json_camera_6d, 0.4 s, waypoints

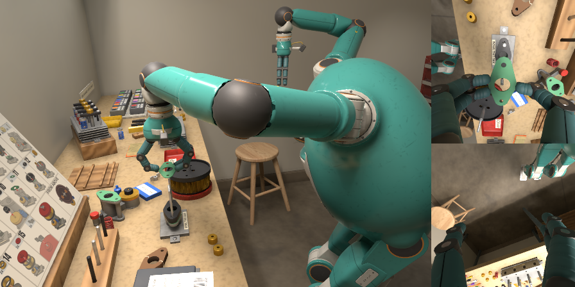R 275 -265 1405, 7 93 37, -26 38 -89, 126, tips 0 -75 146, 12 74 147, -12 74 147. L -121 67 871, 5 91 41, -99 10 -11, 37, tips 0 28 130, 12 -26 130, -12 -27 131. Base. Camera 1374, -6 -93 -37
{"right": {"position": [0.275, -0.265, 1.405], "rotation": [0.962, 0.041, -0.269, -0.264, 0.376, -0.888], "gripper": 0.126, "thumb": [0.000, -0.075, 0.146], "index": [0.012, 0.074, 0.147], "middle": [-0.012, 0.074, 0.147]}, "left": {"position": [-0.121, 0.067, 0.871], "rotation": [0.145, 0.401, -0.904, -0.988, 0.101, -0.113], "gripper": 0.037, "thumb": [0.000, 0.028, 0.130], "index": [0.012, -0.026, 0.130], "middle": [-0.012, -0.027, 0.131]}, "base": [0.000, 0.000, 0.000]}

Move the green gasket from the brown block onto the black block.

{"right": {"position": [0.275, -0.265, 1.405], "rotation": [0.962, 0.040, -0.269, -0.264, 0.376, -0.888], "gripper": 0.126, "thumb": [0.000, -0.075, 0.146], "index": [0.012, 0.074, 0.147], "middle": [-0.012, 0.074, 0.147]}, "left": {"position": [-0.118, 0.078, 0.853], "rotation": [0.144, 0.394, -0.908, -0.989, 0.098, -0.114], "gripper": 0.022, "thumb": [0.000, 0.024, 0.128], "index": [0.012, -0.023, 0.129], "middle": [-0.012, -0.024, 0.129]}, "base": [0.000, 0.000, 0.000]}
